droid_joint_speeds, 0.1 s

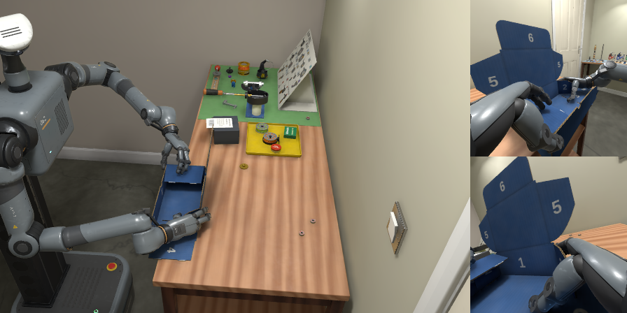R joints 0 14 -10 102 70 -39 1, 574 -76 824, 15 86 -48, 96 0 29, 82, tips 22 -2 121, 28 96 125, 6 95 125, -13 40 67. L joints 14 69 -35 126 86 -28 14, 475 102 885, -14 -61 -78, -85 48 -22, 64, tips 17 -6 123, 27 -85 125, 6 -87 124, -13 -40 65. Torso joints 633. Base. Camera 750 -1128 1893, -3 80 -61, 100 5 3

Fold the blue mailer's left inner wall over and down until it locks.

[0.00, 0.00, 0.00, 0.01, -0.01, 0.00, 0.00, 0.06, 0.000, 0.000, 0.000, 0.000, 0.000, 0.000, 0.000, 0.000, 0.000, 0.000, 0.000, 0.000, 0.36, 0.00, -0.18, 0.00, -0.11, -0.50, -0.18, 0.37, 0.000, 0.000, 0.000, 0.000, 0.000, 0.000, 0.000, 0.000, 0.000, 0.000, 0.000, 0.000, 0.000, 0.000, 0.000, 0.00]
